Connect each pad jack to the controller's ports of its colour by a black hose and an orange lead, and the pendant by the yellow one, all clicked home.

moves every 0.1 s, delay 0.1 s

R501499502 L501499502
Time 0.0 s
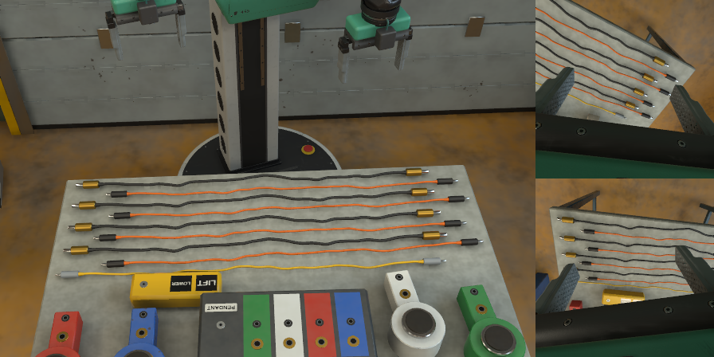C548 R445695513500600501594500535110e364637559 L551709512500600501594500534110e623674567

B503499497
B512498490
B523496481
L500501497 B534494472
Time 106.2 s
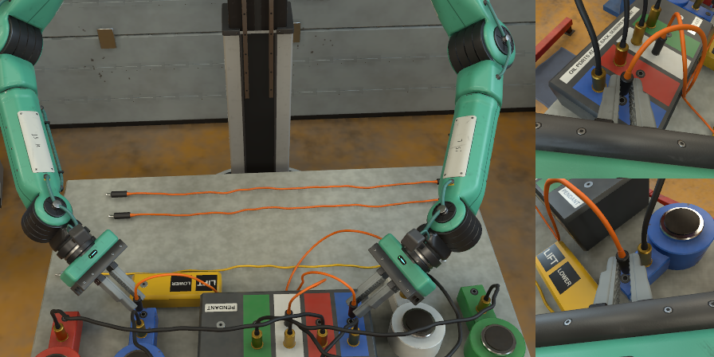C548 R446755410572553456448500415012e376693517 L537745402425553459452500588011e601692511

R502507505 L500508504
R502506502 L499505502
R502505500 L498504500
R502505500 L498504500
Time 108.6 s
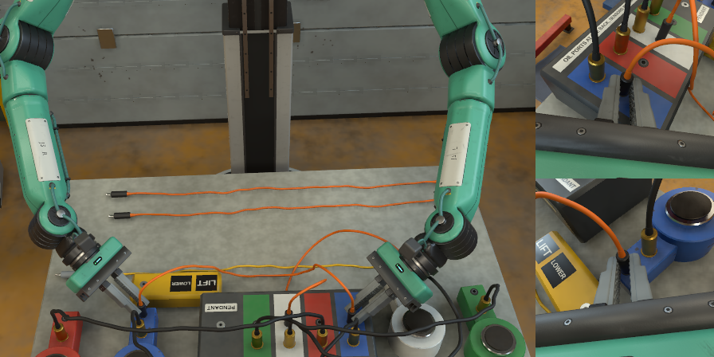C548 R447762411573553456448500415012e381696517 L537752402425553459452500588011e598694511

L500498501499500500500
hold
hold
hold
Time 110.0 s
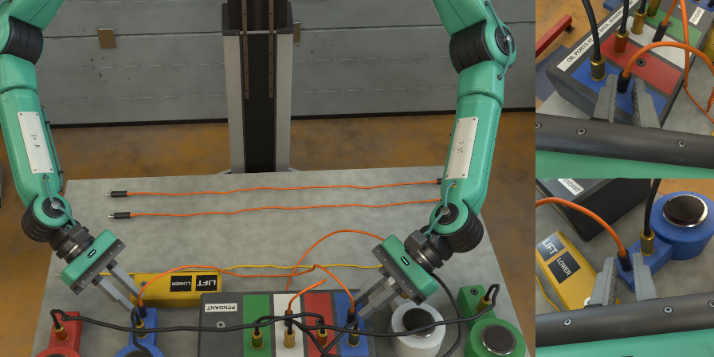C548 R444757413572554456448499415021e374693520 L540747404426554459452500588019e604692514

R491471517504495516500 L519464527505504484500
R492474519504495517500 L519470532505504483500
R493475521505494517500 L520475536505504483500
R494477524505494516503 L521480540505504483500
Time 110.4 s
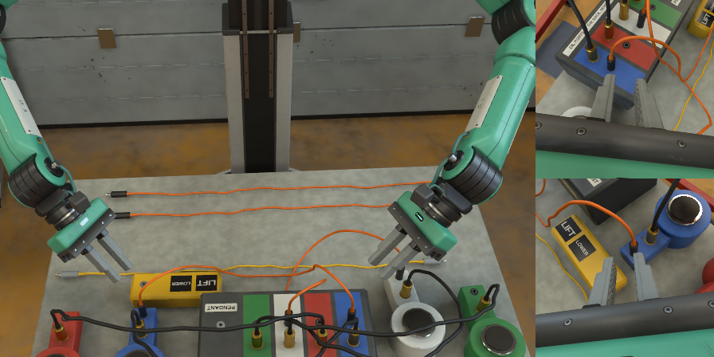C548 R439745420561571463455493411021e361676517 L548733416438571466457505590022e622678517

R494480527505495516500 L522487542505504483500
R495483530505495517500 L523493543505504483500
R495488531505495517500 L523499542506504484500
R496493532505494517500 L524503542506504483500
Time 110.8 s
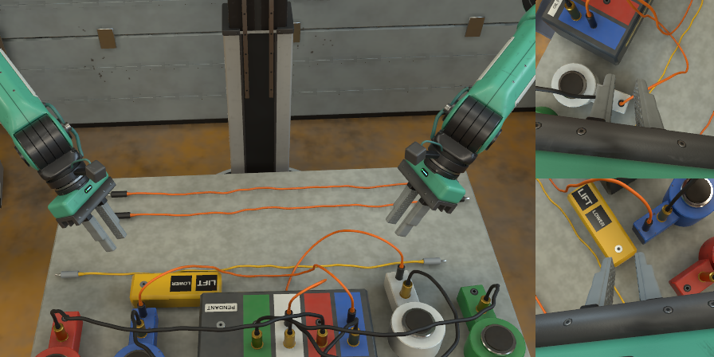C548 R436737431543586473464488407024e355665517 L557727433456586475464509593022e634667523

R496498532505494516500 L525508541505504483500
R496502532504494516500 L526510540505504483500
R495506533505495517500 L526513539505504483500
R495509532505495517500 L526515537505503483500
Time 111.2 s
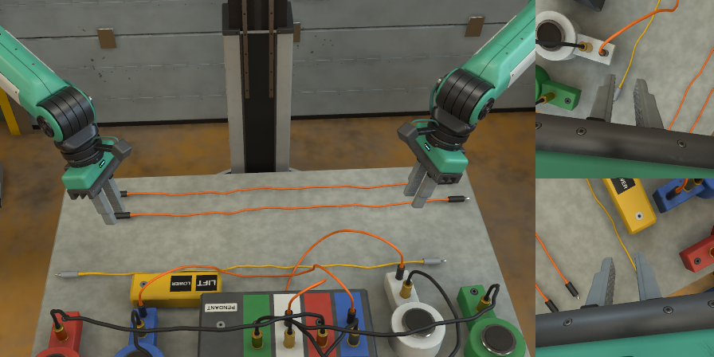C548 R433736444523595481476486404024e353662517 L567730451477596484471509595022e640662529

R495512530505495517500 L526518536505503483500
R495514529505495517500 L527519535505504483500
R495516528505494517500 L527521534505504483500
R494518526504494517500 L527523532505503483500
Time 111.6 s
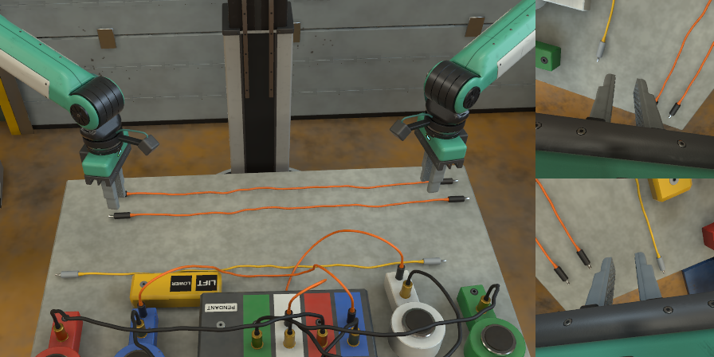C548 R431741457499599488486488402024e356663514 L578737466501600491478509597022e643660533

R494519525504495516500 L527524531505503483500
R493520524505495516500 L527525529505504483500
R492522523505495517500 L527526528505504483500
R493524521504495517500 L526528526505503483500
